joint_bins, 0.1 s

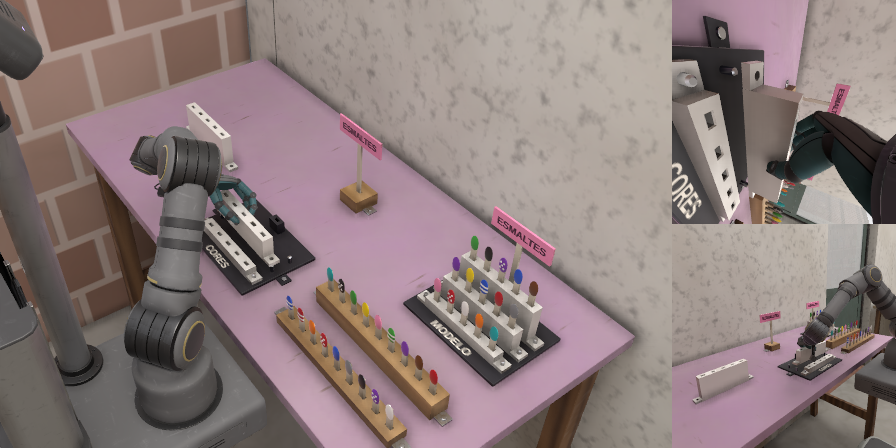R joints -33 35 42 100 -73 99 76, 342 257 77, 7 -77 -64, 100 7 4, 19, tips 12 24 105, 17 55 105, 3 55 106. Torso joints 452. Base. Camera -173 -776 1046, 44 61 -66, 81 -59 0

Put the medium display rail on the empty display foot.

128 128 128 128 128 128 128 13 128 128 128 128 128 128 128 128 128 128 128 128 128
